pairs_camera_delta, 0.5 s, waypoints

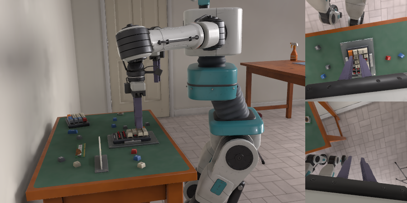R 26 -121 1743, 4 97 22, 24 -22 94, 33. L -53 84 1183, 4 97 22, 18 21 -96, 22. Base. Camera 1181, -4 -97 -22

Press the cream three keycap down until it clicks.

R: position x=-1 y=+0 z=-1 | L: position x=+0 y=+4 z=+1 grip=-22 | base forward=+0 left=+0 turn_left=+0.0
